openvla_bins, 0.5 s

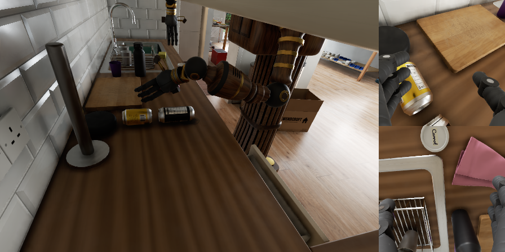R -119 -554 1236, -7 82 57, 23 57 -79, 126, tips 0 -75 145, 23 74 147, 0 74 147, -23 74 147. L -165 -150 774, -80 18 57, 39 -57 72, 86, tips 0 52 146, 23 -51 147, 0 -51 147, -23 -51 147. Camera 1374, 7 -82 -57

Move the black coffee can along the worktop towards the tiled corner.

128 128 128 128 128 128 255 128 128 128 128 128 128 128 128 128 128 128 128 174 146 142 119 83 72 185 128 128 128 128 128 128 128 128 128 128 128 128
